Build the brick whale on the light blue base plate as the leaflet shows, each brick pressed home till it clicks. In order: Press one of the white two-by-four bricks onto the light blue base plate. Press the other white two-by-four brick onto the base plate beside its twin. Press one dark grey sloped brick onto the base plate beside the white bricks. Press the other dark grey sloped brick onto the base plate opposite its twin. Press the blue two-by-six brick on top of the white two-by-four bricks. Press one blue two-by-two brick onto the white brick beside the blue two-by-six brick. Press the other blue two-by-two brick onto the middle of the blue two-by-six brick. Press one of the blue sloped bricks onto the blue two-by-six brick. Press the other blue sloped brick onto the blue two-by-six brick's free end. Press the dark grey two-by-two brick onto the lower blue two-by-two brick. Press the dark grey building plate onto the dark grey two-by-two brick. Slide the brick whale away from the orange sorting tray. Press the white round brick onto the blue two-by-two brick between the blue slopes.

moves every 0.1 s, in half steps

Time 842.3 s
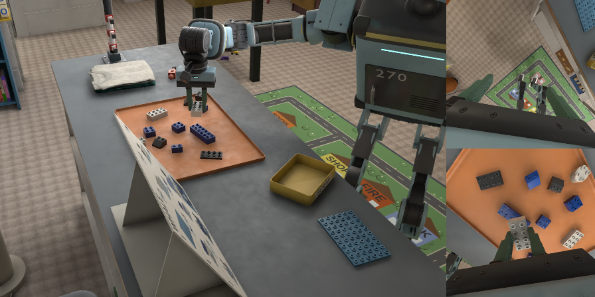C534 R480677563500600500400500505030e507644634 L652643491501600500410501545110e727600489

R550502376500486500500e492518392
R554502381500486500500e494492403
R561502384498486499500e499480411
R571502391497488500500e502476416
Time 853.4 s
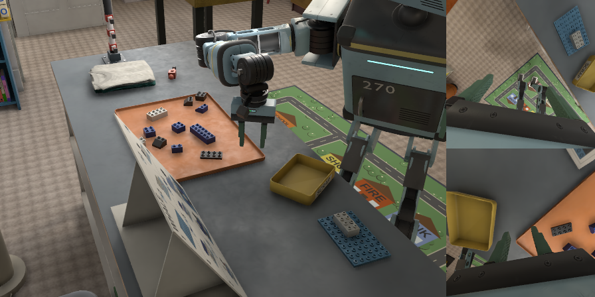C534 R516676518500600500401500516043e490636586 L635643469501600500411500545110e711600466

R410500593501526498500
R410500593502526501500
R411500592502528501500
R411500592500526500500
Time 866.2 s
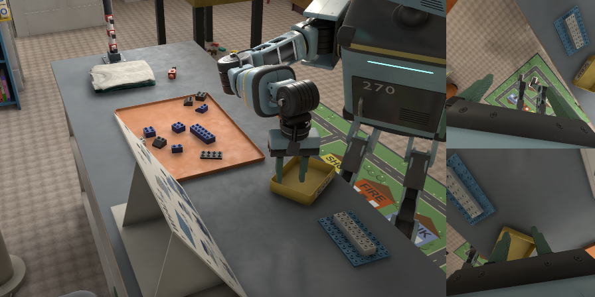C534 R537676478500600500400500495043e506637548 L635643469500600500411500545110e711600466

R403502582501524498500
R403502582502524501500
R403500579502524501500
R403500579500522500500
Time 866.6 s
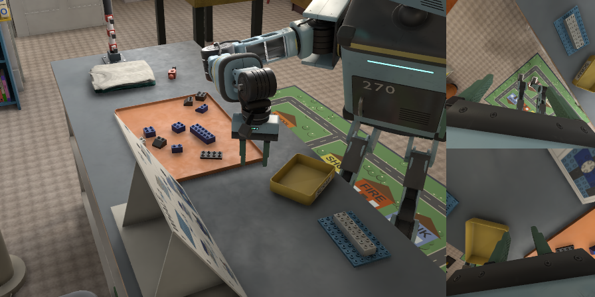C534 R516677496500600500401500513043e495637568 L635643469501600500411500545110e711600466

R402500581500522500500e471490596
R403502582500524500500e477486594
R404500580500524500500e484486591
R404500580500522500500
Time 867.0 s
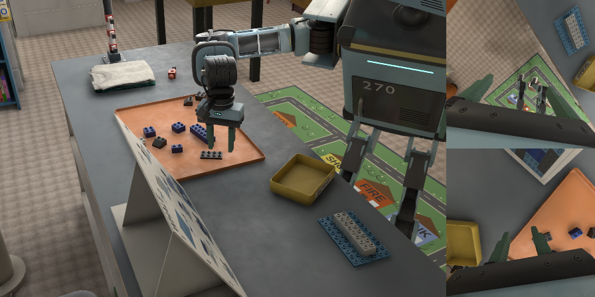C534 R495677513500600499405500530043e490635589 L635643469501600500411500545110e711600466

R403500579500520500500
R403500579503520499500
R403500579503520499500
R404500580500518500500
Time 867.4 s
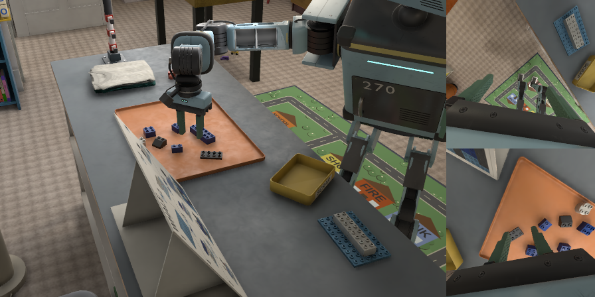C534 R474677530501600500410500544043e490633605 L635643469501600500411500545110e711600466

R404504580499516502500
R405510578499514502500
R418522567500512500500
R442540545502510501500
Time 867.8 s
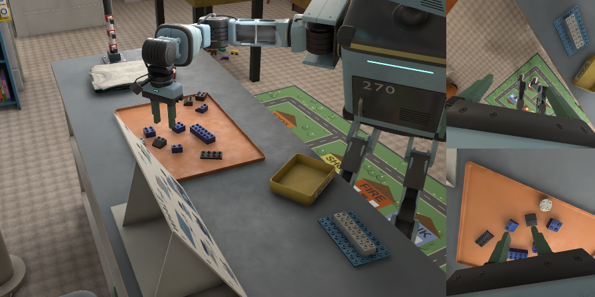C534 R455679547501600499415501553043e491632614 L635643469501600500411500545110e711600466

R468548526502508501500
R488540511
R496524502
R500510500
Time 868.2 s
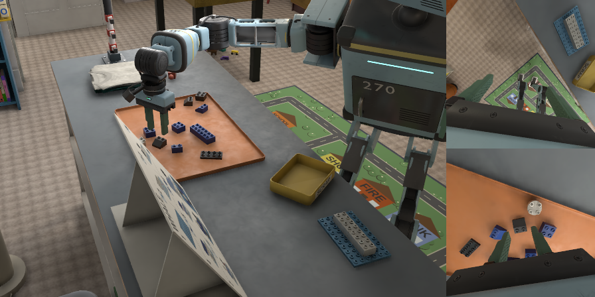C534 R450687550500600500417500556043e491633615 L635643469501600500411500545110e711600466

hold
hold
hold
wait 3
R501510498
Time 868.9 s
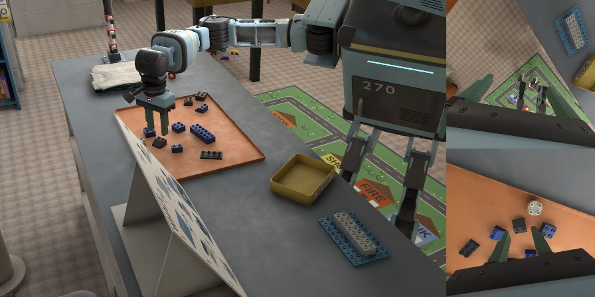C534 R450687550500600500417500556043e491633615 L635643469501600500411500545110e711600466

R503520499
R503530499500502500500
R501532498e500498500
R501530498
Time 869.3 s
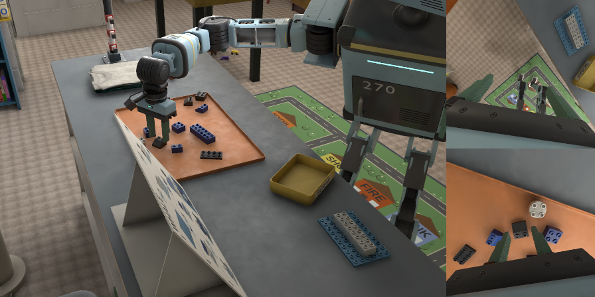C534 R451694550500600500418500557043e491634615 L635643469501600500411500545110e711600466

R500522500
R502516501
R500508500
hold
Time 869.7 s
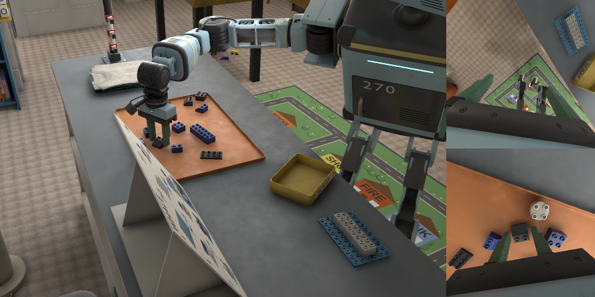C534 R451697550500600500418500557043e491634615 L635643469501600500411500545110e711600466

hold
R500500500500500500460
R500500500500500500460
R500500500500500500460
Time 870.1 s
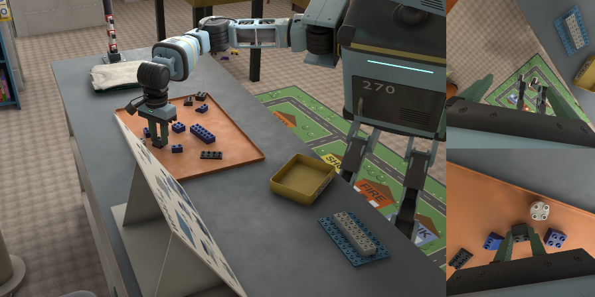C534 R451697550500600500418500557030e491634615 L635643469501600500411500545110e711600466

hold
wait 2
R500486500
R501470498
R509444494500502500500
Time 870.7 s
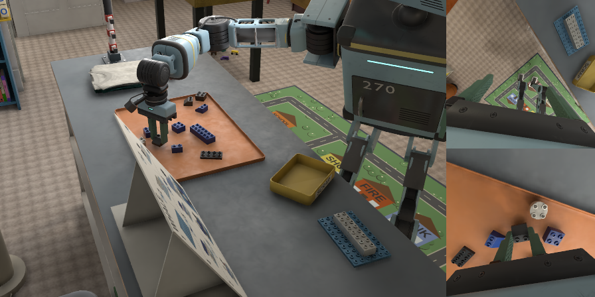C534 R451694550500600500418500557030e491634615 L635643469501600500411500545110e711600466

R520424485500504500500
R539422464500508500500
R563436444501510498500
R581462427501510498500
